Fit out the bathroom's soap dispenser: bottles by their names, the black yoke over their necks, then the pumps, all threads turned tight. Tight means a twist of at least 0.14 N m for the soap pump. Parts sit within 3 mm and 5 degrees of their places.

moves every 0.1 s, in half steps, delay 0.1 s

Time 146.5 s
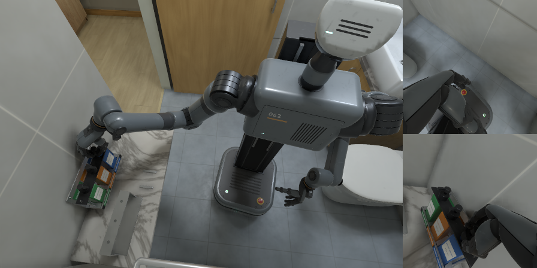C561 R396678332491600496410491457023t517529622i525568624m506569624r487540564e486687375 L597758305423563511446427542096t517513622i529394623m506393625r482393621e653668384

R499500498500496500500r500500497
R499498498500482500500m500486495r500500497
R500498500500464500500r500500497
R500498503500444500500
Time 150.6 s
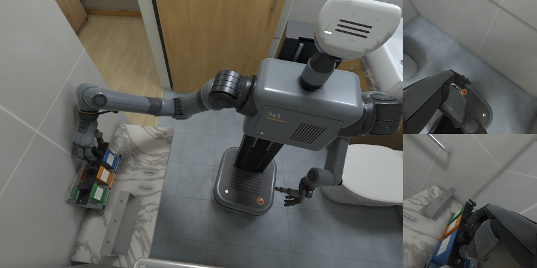C561 R396676332490599487477485404046t517516623i526578624m506579624r487541560e477679382 L597758305423563511446427542096t517513622i529394623m506393625r482393621e653668384

R534480478487478534500r500500504
R529496465495492513500
R514502451
R496504444
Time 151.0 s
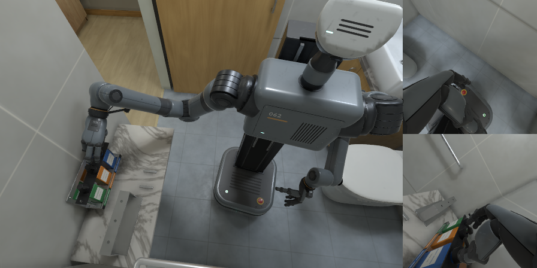C561 R403670326466590472503472404060t516508623i527584624m506585624r487540566e484684382 L597758305423563511446427542096t517513622i529394623m506393625r482393621e653668384

R473502453
R457504467
R446504490t500502500
R445504512t500503500
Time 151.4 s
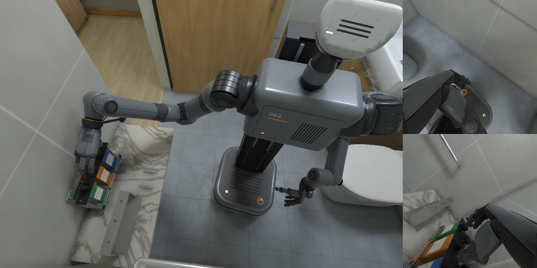C561 R399670317466590473502472404062t517507623i527584624m506585624r487540567e479682378 L597758305423563511446427542096t517513622i529394623m506393625r482393621e653668384

R458502538
R477502554
R502504558t498498501
R523506552
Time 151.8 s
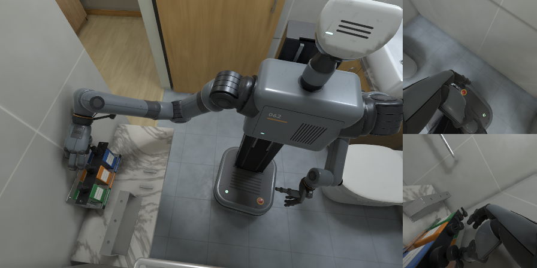C561 R390670321466590472502472404057t518511623i527584624m506585624r487540567e475678379 L597758305423563511446427542096t517513622i529394623m506393625r482393621e653668384

R543504533t499496500e534520513
R555502512
R554502486t501497500
R544504466
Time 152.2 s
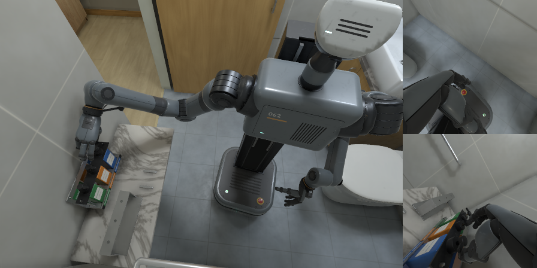C561 R397670330466590472502471404060t515509624i527584624m506585624r487540567e482682382 L597758305423563511446427542096t517513622i529394623m506393625r482393621e653668383

R523504449
R502502442t502501500
R477502448t503502500
R456504463t502504500
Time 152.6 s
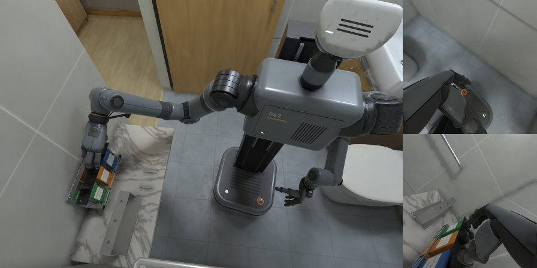C561 R403671321466590473502472404064t516505624i527584624m506585624r487540567e484684380 L597758305423563511446427542096t517513622i529394623m506393625r482393621e653668383

R446504487
R445502510t499504500
R456502534t498503500
R473502551
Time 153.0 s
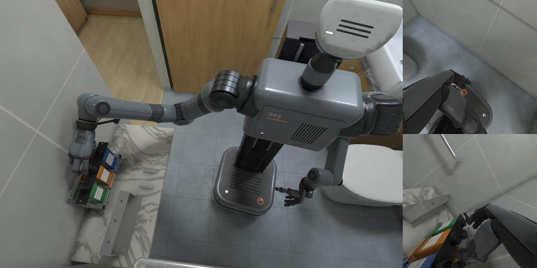C561 R394671316467590473502472404060t519508624i527584624m506585624r487540567e476680377 L597758305423563511446427542096t517513622i529394623m506393625r482393621e653668384

R499504557
R522504555t499497499
R541504537e532520514
R553504516t500496500
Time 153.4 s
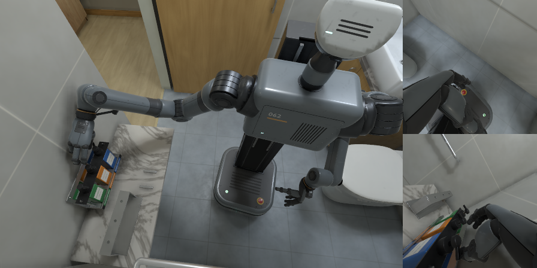C561 R391671328466590472502471404056t516512624i527584624m506585624r487540567e477680381 L597758305423563511446427542096t517513622i529394623m506393625r482393621e653668384

R553502491t500496500
R542502477
R526502474t501499500
R512502482
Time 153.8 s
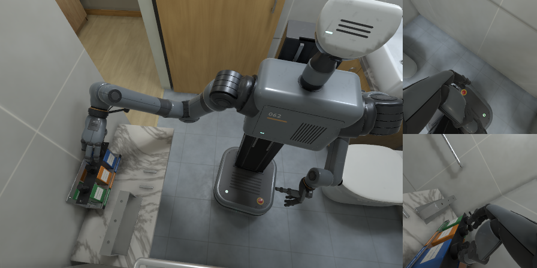C561 R402671328466590472502472404061t515507623i527584624m506585624r487540567e485684382 L597758305423563511446427542096t517513622i529394623m506393625r482393621e653668383

R502500496
R496498508501500494500t503502501i500497501m500497501
R487500517506506484500t502506500m500498500
R478506521511512475500t501512500i500494500m500496499r500500498
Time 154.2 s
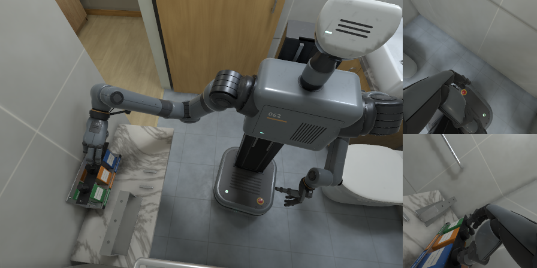C561 R403671327467591473502472404062t516506623i527584625m506585624r487540567e484684382 L597758305423563511446427542096t517513622i529394623m506393625r482393621e653668384

R471510518516518464500t501521498i499490499m500491498r500500497
R471512514518520460500t501522497i499488498m500489498r500500497
R475512510515516467500t500499500i500498500m500498501r500500502
R483510507510512476500t500497501i500501500m500500501
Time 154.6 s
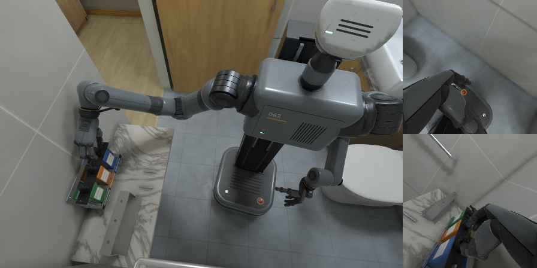C561 R399672331485598484487482403038t517522623i526575624m506577623r487540564e475677382 L597758305423563511446427542096t517513622i529394623m506393625r482393621e653668384

R492504503t499491502i500504501m500501502
R498502501502502496500
hold
Rt500499500
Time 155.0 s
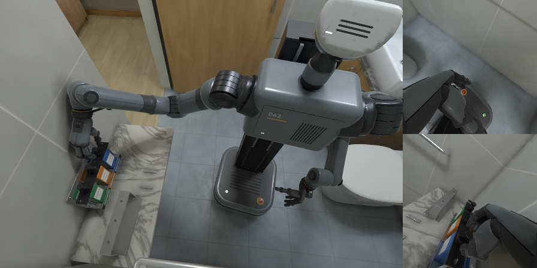C561 R396674332499600491478491403040t517519624i526575625m506575625r487540567e471674382 L597758305423563511446427542096t517513622i529394623m506393625r482393621e653668384

R500504500
R500514500
R500524500t500504500i500497500m500496500
R500528500498498501500t500509500i499492500m500491500
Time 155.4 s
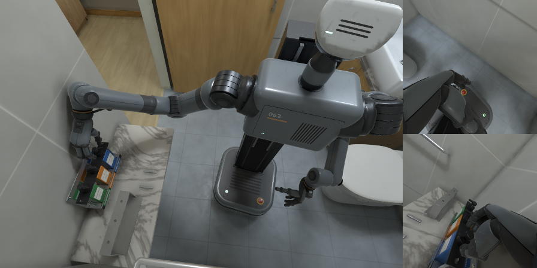C561 R396675332499600491478491403040t517518624i526575625m506575625r487540567e472674382 L597758305423563511446427542096t517513622i529394623m506393625r482393621e653668384

R499528498t500506500i499493500m500494500
R499518498t501508498i500496499m500496498r500500499
R500508500t502517496i499493498m500493497r500500497
Rt503527491i499488496m500488495
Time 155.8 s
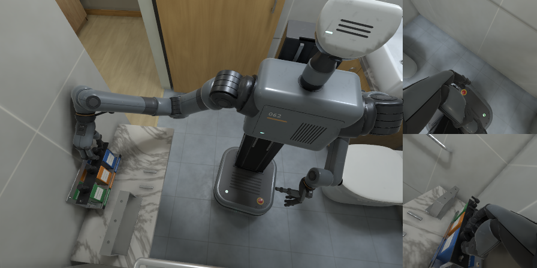C561 R396679332499600490479490403027t517525623i526569624m506568624r487540566e473676382 L597758305423563511446427542096t517513622i529394623m506393625r482393621e653668384

R502502499500502500500t503527491i499487496m500487495r500500497
R500502497500518500500i499485496m500486495r500500497
R500502497500536500500t502519494i499489497m500490496r500500497
R502502499500558500500m500490497r500500497e537532490
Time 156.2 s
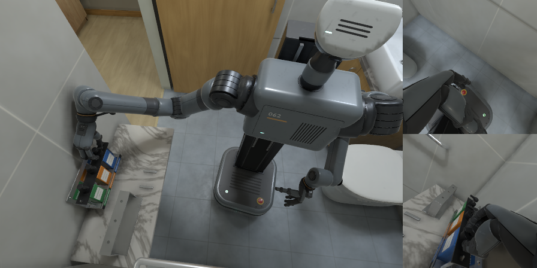C561 R396680332498600491474490404023t516528623i525568624m506567624r487540563e474677382 L597758305423563511446427542096t517513622i529394623m506393625r482393621e653668384

R500502497500574500500t505523493i499489497m500489496r500500497
R500502497500582500500t506526491i499488497m500487495
R500502497500580500500t508527491i499488497m500486495r500501498
R499502496498566501500r500501498
